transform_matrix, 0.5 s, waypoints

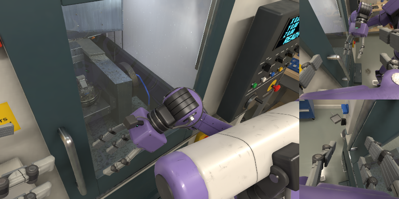R 346 117 183, 28 70 -66, 93 -37 0, 64. L 323 270 375, 15 -92 -35, -98 -18 4, 128. Camera 44 257 692, 56 -50 -66, -62 -78 7
right matrix: 0.237 0.930 0.279 0.346 0.613 -0.366 0.700 0.117 0.753 0.005 -0.657 0.183; gripper: 0.064
left matrix: 0.099 -0.983 0.152 0.323 -0.340 -0.177 -0.923 0.270 0.935 0.040 -0.352 0.375; gripper: 0.128

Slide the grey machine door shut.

right matrix: 0.239 0.932 0.274 0.337 0.617 -0.363 0.698 0.112 0.750 0.002 -0.662 0.185; gripper: 0.063
left matrix: 0.101 -0.984 0.148 0.323 -0.343 -0.174 -0.923 0.271 0.934 0.042 -0.355 0.374
